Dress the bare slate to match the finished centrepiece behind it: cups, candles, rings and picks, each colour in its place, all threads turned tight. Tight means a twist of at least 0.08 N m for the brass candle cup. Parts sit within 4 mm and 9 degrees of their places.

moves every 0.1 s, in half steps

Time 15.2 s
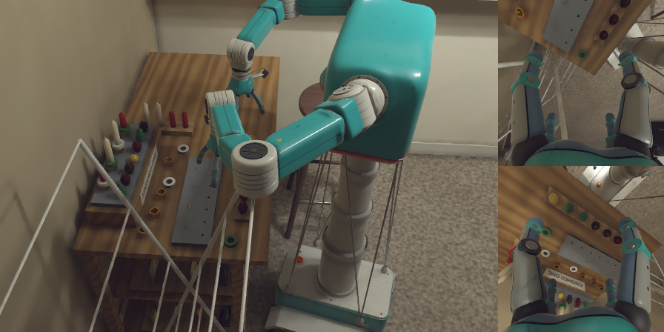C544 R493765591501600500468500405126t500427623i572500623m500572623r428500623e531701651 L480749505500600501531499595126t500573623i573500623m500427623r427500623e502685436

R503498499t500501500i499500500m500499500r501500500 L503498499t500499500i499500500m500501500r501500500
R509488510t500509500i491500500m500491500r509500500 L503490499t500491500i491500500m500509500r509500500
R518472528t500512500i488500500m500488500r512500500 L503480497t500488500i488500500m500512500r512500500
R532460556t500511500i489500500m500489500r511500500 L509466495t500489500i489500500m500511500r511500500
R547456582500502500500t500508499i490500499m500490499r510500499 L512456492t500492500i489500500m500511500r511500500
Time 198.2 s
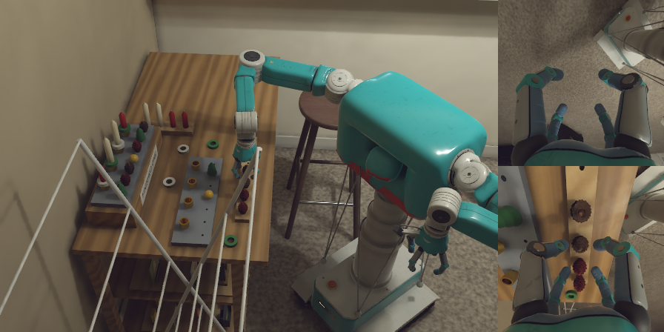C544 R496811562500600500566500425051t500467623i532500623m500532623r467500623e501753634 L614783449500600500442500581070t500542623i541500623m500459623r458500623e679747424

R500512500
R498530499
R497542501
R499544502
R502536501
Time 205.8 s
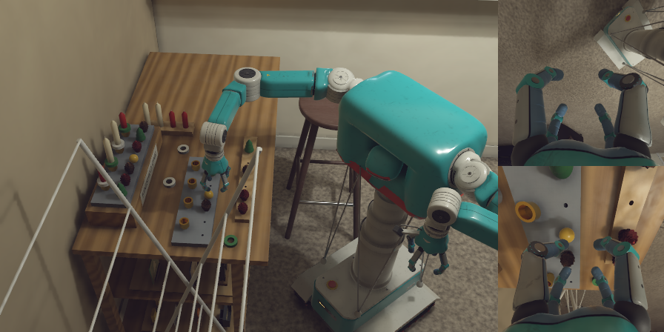C544 R473809548499600500566500425052t500467624i533500623m500533623r468500623e498757613 L614783449500600500442500581070t500542623i541500623m500459623r458500623e680747424

R580486597e515478614
R581496595499500497500e524474609
R579504594
R575510588
R559516570
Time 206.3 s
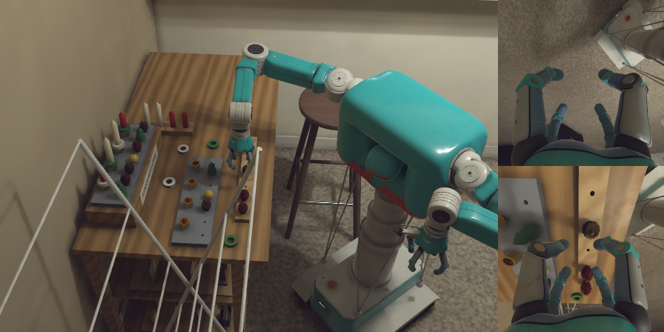C544 R493809572500600499566500425052t500467624i533500623m500533623r468500623e504751642 L614783449500600500442500581070t500542623i541500623m500459623r458500623e680746424

R539516546
R519510521
R506502507
hold
hold
R502514501 Le498510499
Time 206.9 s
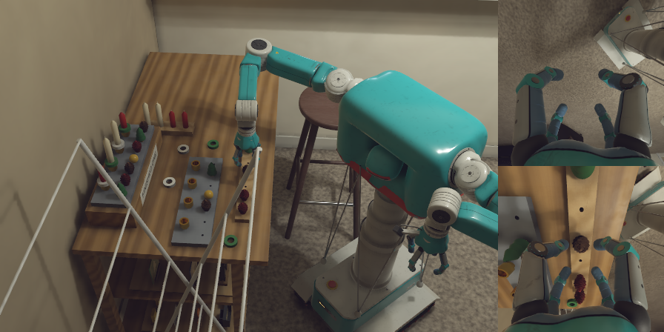C544 R496811577500600499566499425052t500467624i533500623m500533623r468500623e507750648 L614783449500600500442500581070t500542623i541500623m500459623r458500623e680746424

R502532501
R500542500
R500540500
R502536501
R500526500
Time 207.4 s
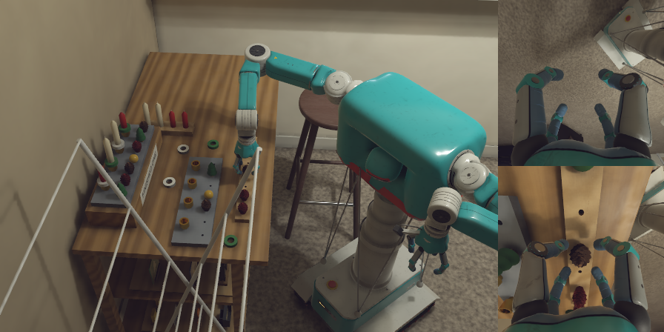C544 R497822577500600499566499425052t500467624i533500623m500533623r468500623e507756648 L614783449500600500442500581070t500542623i541500623m500459623r458500623e679748424

R500514500
hold
hold
hold
Rt500510500i491500500m500491500r508500500
Rt500513500i488500500m500487500r512500500
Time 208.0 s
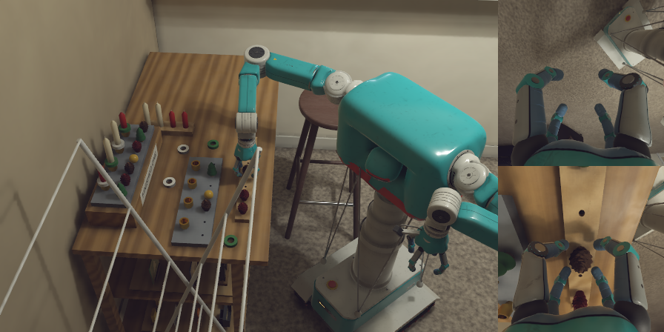C544 R496824577500600500566499425049t500469624i532500623m500532624r469500623e506757647 L614783449500600500442500581070t500542623i541500623m500459623r458500623e679748424

Rt500507500i493500500m500493500r507500500
Rt500507497i490500497m500490497r509500497
Rt500512494i483500492m500482492r517500493
Rt500515493i479500490m500479490r520500491
R502486501t500517492i477500489m500476488r522500489
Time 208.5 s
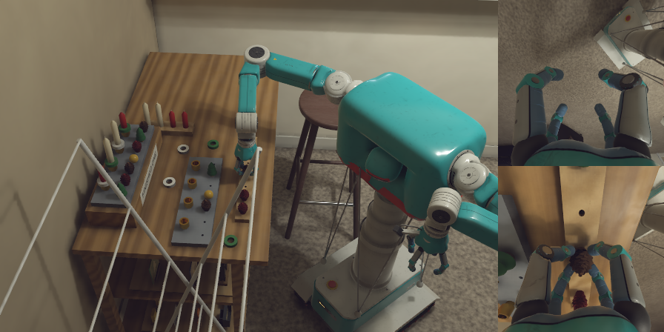C544 R496824577500600499566499425029t500479622i522500622m500522623r479500622e506757647 L614783449500600500442500581070t500542623i541500623m500459623r458500623e679748424

R502466501t500517492i476500488m500475487r523500488
R488450508i477500488m500476487
R466442518502496501500m500476488r522500489
R440446528500494500500t500516492i478500489m500477488
R417458540500492500500
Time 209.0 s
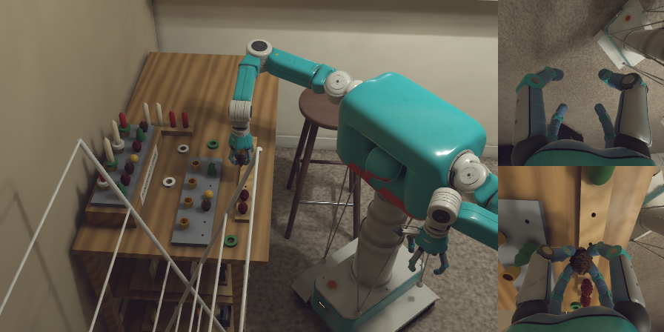C544 R489812580500600500568500427028t500480622i521500622m500521623r479500622e508751650 L614783449500600500442500581070t500542623i541500623m500459623r458500623e679748424

R405476546500492500500t500515493m500478489r521500490
R405496546500492500500
R425516537502494501500
R455528522502496501500i479500490
R480526511
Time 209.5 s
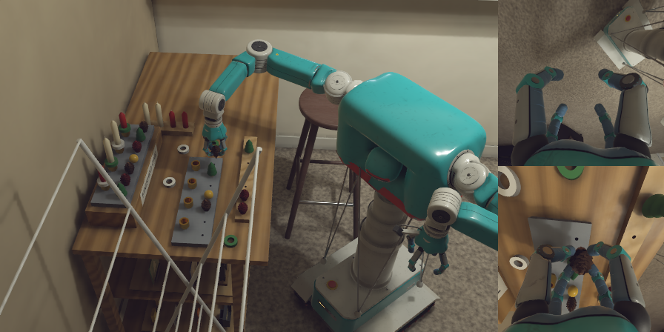C544 R468813590501600500572499431029t500479622i521500622m500521623r479500622e508753649 L614783449500600500442500581070t500542623i541500623m500459623r458500623e679748424

R494512504
Ri480500490m500479489r520500490
R502498501499500502500
Rt500514494m500479490
hold
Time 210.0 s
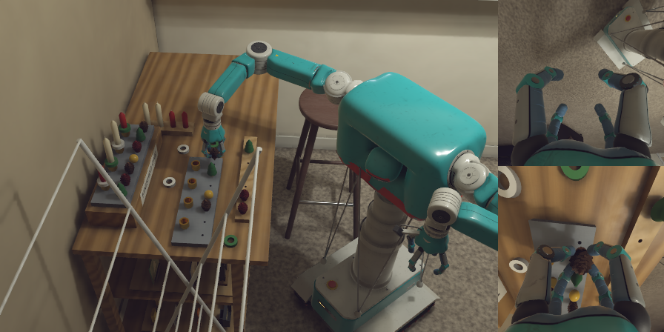C544 R467815590500600500573500431029t500479623i521500622m500522623r479500622e508754650 L614783449500600500442500581070t500542623i541500623m500459623r458500623e679748424

R502498501
R500504500i480500491m500480490r519500491
R498508499
R499508497t500513494i481500492m500481491r518500492
R499508497
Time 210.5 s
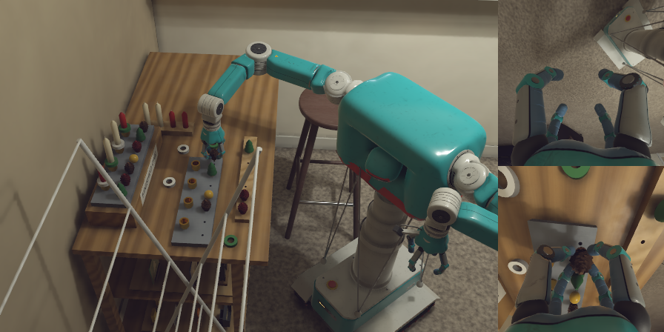C544 R467817590500600500573500431029t500479623i521500623m500522623r479500622e507754649 L614783449500600500442500581070t500542623i541500623m500459623r458500623e679748424

R500508500i482500492
R500508500m500482492r517500492e496500498
R500508500t500512494i483500492e497498497
R500506500
R502508501
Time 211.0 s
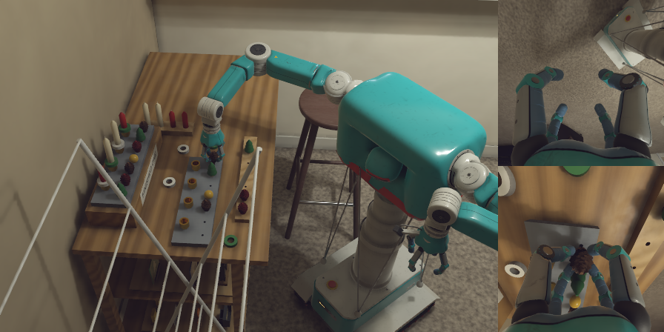C544 R466820590500600500573500431029t500479623i521500623m500522623r479500622e507755648 L614783449500600500442500581070t500542623i541500623m500459623r458500623e679747424

R502508501
R502504501
R500502500
R500504500t500513494i482500491m500481491
R503506499
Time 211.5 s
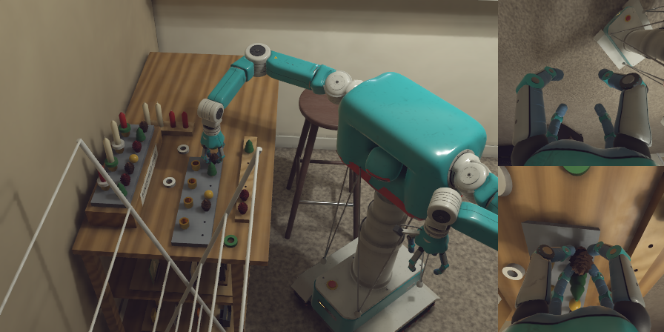C544 R466822590500600500573500431029t500479623i521500623m500522623r479500622e507756648 L614783449500600500442500581070t500542623i541500623m500459623r458500623e679747424

R503506499r518500491
R500506500
R500506500
R500508500
R501508498
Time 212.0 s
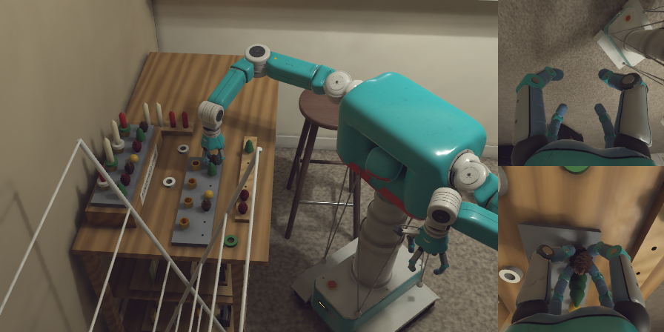C544 R466824590500600500573500431029t500479623i521500622m500522623r479500622e507756648 L614783449500600500442500581070t500542623i541500623m500459623r458500623e679747424

R501506498
R500498500
Rt500514494i481500491m500480491r519500491
hold
hold
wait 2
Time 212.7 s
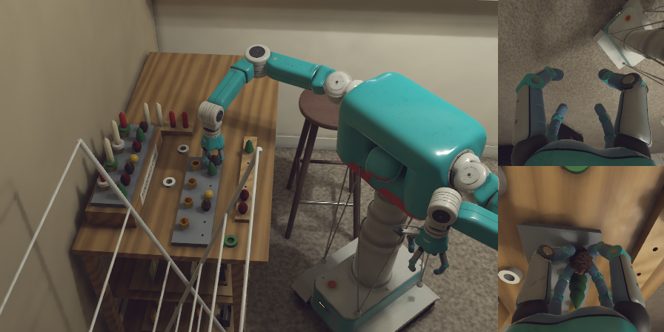C544 R466824590500600500573500431029t500479623i521500622m500521623r479500622e507757648 L614783449500600500442500581070t500542623i541500623m500459623r458500623e679747424

R503498499t500511495i484500493m500484493r515500493
Rt500504499i494500498m500494498r506500498
Rt500499500i501500500m500501500r499500500
Rt500498500i502500500m500502500r498500500
Rt500497500i503500500m500503500r497500500
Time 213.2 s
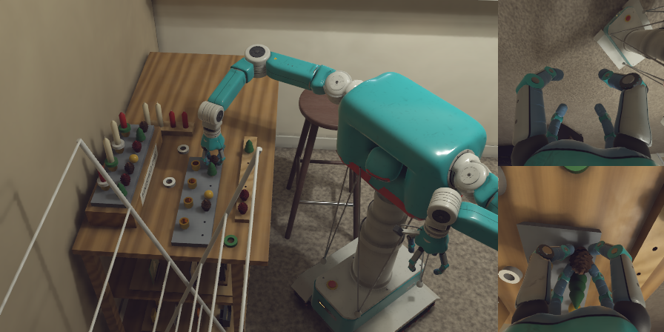C544 R467824590500600500573500431033t500477623i523500623m500523623r477500622e507757648 L614783449500600500442500581070t500542623i541500623m500459623r458500623e679747424

Rt500496500i504500500m500504500r496500500
Rt500492500i508500500m500508500r492500500
Ri506500500
Rr495500501
hold
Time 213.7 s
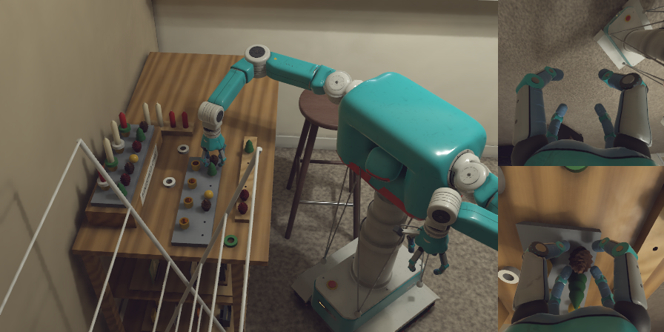C544 R467824590500600500573500431048t500469623i530500623m500531623r470500623e507757648 L614783449500600500442500581070t500542623i541500623m500459623r458500623e679747424

R500494500i501500500
R502476501r499500500
R505452502
R525434513
R548428526
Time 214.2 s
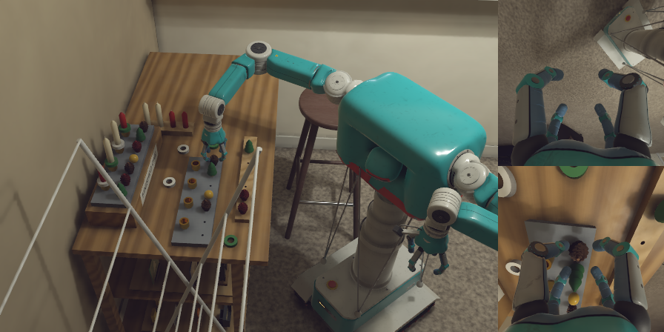C544 R469816591500600500573500431050t500468623i531500623m500532623r468500623e508753651 L614783449500600500442500581070t500542623i541500623m500459623r458500623e679747424

R573440539
R593458548
R600480551
R596496549
R577508538
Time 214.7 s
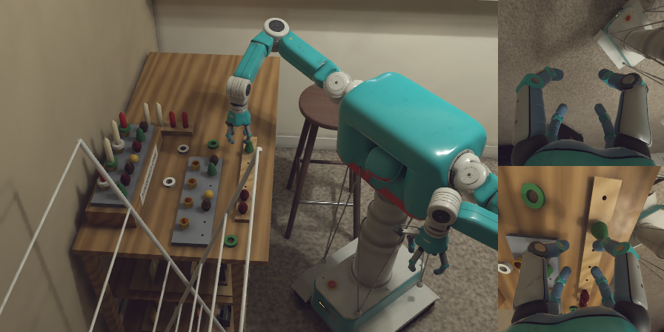C544 R492807603499600500573500431050t500468623i531500623m500532623r468500623e524738666 L614783449500600500442500581070t500542623i541500623m500459623r458500623e679747424

R552512525
R527510512
R509502504
hold
hold
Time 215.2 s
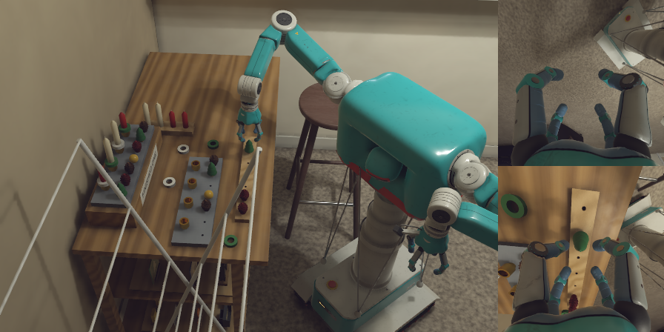C544 R499809606500600500572500431050t500468623i531500623m500532623r468500623e529735669 L614783449500600500442500581070t500542623i541500623m500459623r458500623e679747424

R499516502
R500536504
R501548503
R500550500
R500542500
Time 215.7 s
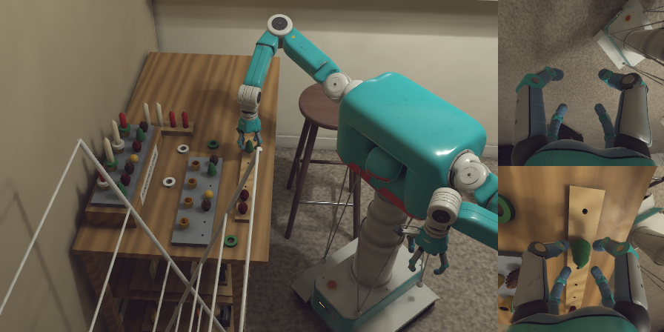C544 R499820607500600500573500431050t500468623i531500623m500532623r468500623e527738668 L614783449500600500442500581070t500542623i541500623m500459623r458500623e679747424

R499532502
R500516500500500500500
hold
hold
Rt500504500i497500500m500496500r504500500
Rt500512500i489500500m500488500r512500500
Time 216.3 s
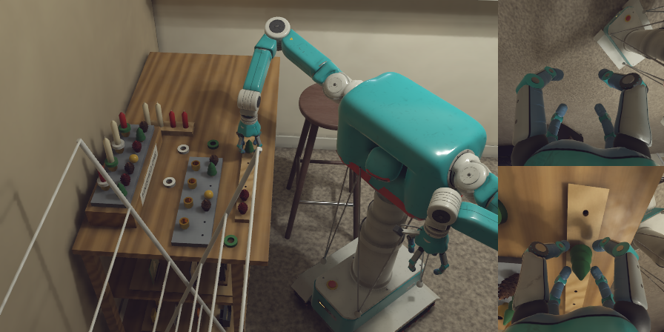C544 R499823607500600500573500431046t500470623i530500623m500530623r470500623e525740668 L614783449500600500442500581070t500542623i541500623m500459623r458500623e679747424

Rt500512500m500488500r512500500
Rt500506500i489500500m500489500r511500500
Rt500505500i495500500m500494500r506500500
Rt500501500m500498500r502500500
Rt500507497i493500496m500492496r508500496
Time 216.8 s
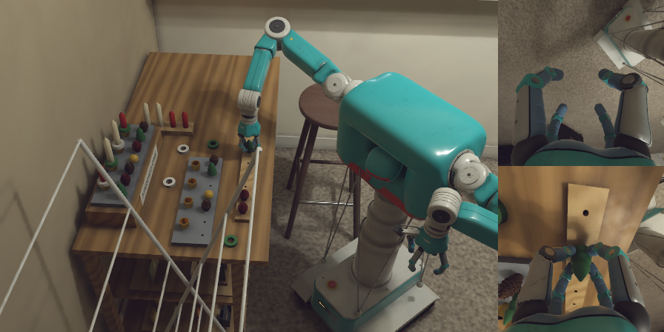C544 R499823607500600500573500431026t500480624i520500623m500519624r480500624e525740668 L614783449500600500442500581070t500542623i541500623m500459623r458500623e679747424

Rt500512494i485500492m500484491r516500491
R502494501i484500492m500483491r517500491
R502476501i486500493m500485492r515500492
R501456494t500511495i484500493m500484492r516500492
R497448468500506500500t500512494i484500492m500483491
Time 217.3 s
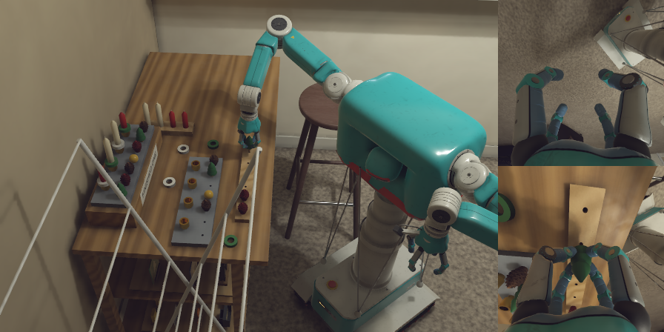C544 R499817605500600500572500431023t500482623i519500622m500518622r482500622e526739668 L614783449500600500442500581070t500542623i541500623m500459623r458500623e679747424

R494448438500510500500r517500491
R491452411500514500500e439538451
R490456393500518500500e425542427
R490460384500520500500e423540411
R490464384500520500500
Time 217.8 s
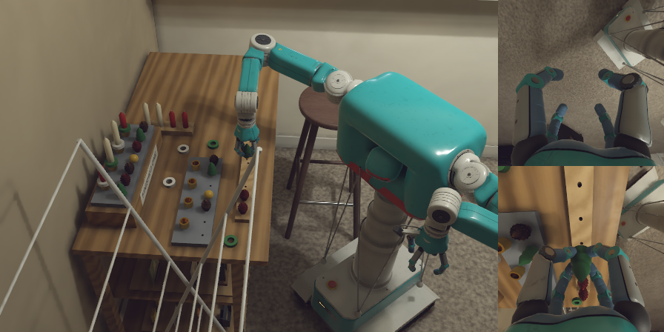C544 R496805578500600500560500420022t500482622i519500622m500518622r482500622e510748652 L614783449500600500442500581070t500542623i541500623m500459623r458500623e679747424

R489466381500520500500
R491468382500520500500
R491470382500520500500
R489472381499518502500
R489474381499518502500
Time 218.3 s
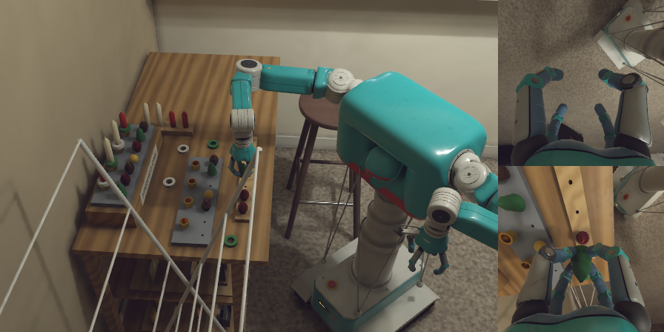C544 R493798546501600501545500411022t500482622i519500622m500518622r482500622e498753620 L614783449500600500442500581070t500542623i541500623m500459623r458500623e679747424

R491476382499520502500e495492382
R491478382497520501500e505490384
R491480391498518499500e514488388
R494488414500514500500
R495496441499510502500
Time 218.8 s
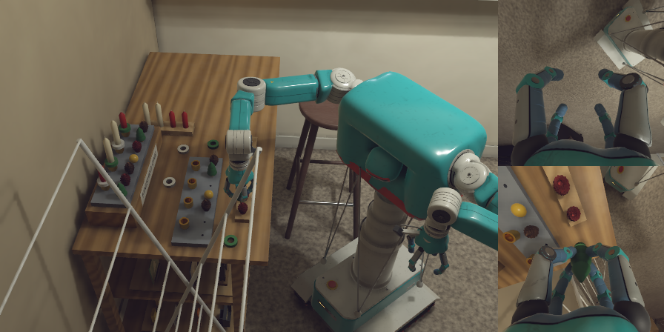C544 R491794518501600501530501405022t500482622i519500622m500518622r482500622e501750590 L614783449500600500442500581070t500542623i541500623m500459623r458500623e679747424

R497500472
R499498493
hold
hold
hold
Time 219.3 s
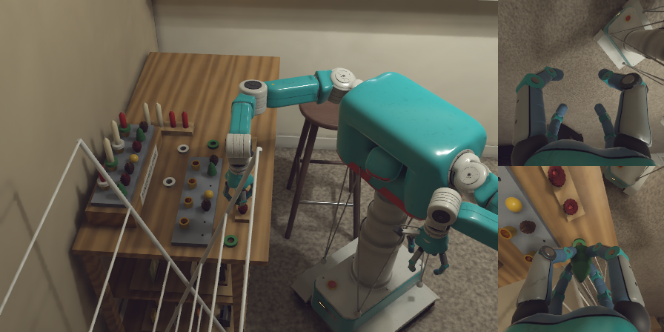C544 R491795515500600500529500404022t500482622i519500622m500518622r482500622e502751586 L614783449500600500442500581070t500542623i541500623m500459623r458500623e679747424

B492500497
R502496501 B477500492
Ri483501492r517501492 B464500486
Ri483501492r517501492 B453500482
Ri483501491r517501491 B447500477
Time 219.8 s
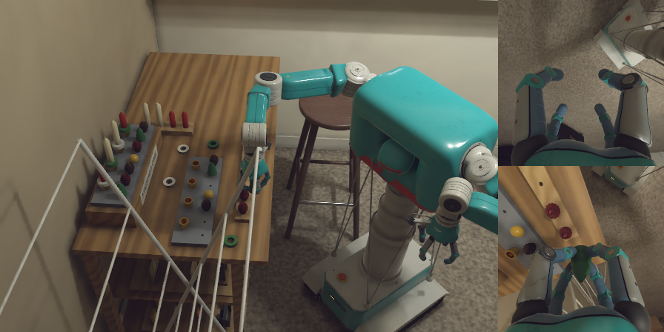C544 R504794529500600500526500403022t500482622i519500622m500518622r482500622e515750597 L625783459500600500445500583070t500542623i541500623m500459623r458500623e688747430

R501498503i484501491r517501491 B446500475
R501496503i484501491r516501491 B449500475
Ri484501492r516501492 L500498500 B458499477
Ri484501492r517501491 B471498481
Ri483501492m501482491r517501491 B486498483
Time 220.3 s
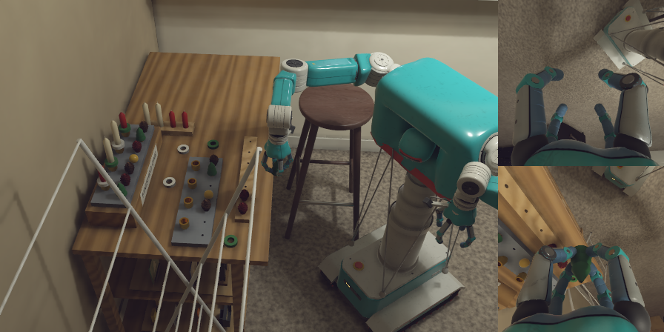C544 R521794547500600500521500402022t500482622i519500622m500518622r482500622e536751616 L638783472500600500449500586070t500542623i541500623m500459623r458500623e701747440

Ri483502492m501482491r517502491 B501498483
Ri483502491r517502491 B515498482
Ri483502491r517502491 B528497480
Ri483502492m501483491r517502492 B540497479
Ri483502492m501483491r517502492 B549497477
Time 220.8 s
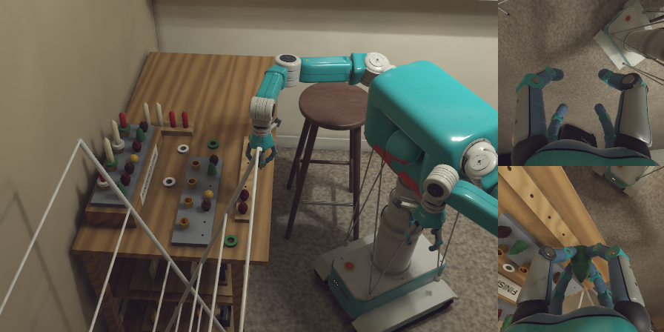C544 R505794557500600500510500400022t500482622i519500622m500518622r482500622e531751624 L613783468500600500459500591070t500542623i541500623m500459623r458500623e677747432

Ri483502492m501483491r517502492 B556497472
R499498502500502500500i484502492m501483491r516502491 B561496468
Ri484502492m501483491r516502492 L497498501 B564495466
Ri484502492m501483491r516502492 B564494468
Ri484502492m501483491r516502492 B560494474
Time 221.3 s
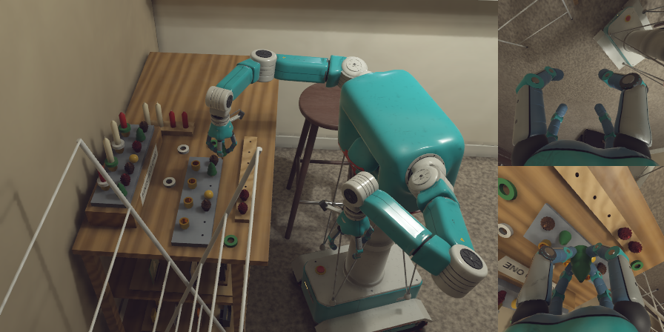C544 R472794571500600500490500401022t500482622i519500622m500518622r482500622e511751632 L561783464500600500477500597070t500542623i541500623m500459623r458500623e618748416

Ri484502492m501483491r516502492 B554493481
Ri484502492m501483491r516502492 B547492487
R504496500i484502492m501483491r516502492 L506496501 B537491494
Ri484502492m501483491r516502492 B525491502
Ri484502492m501483491r516502492 B513490512
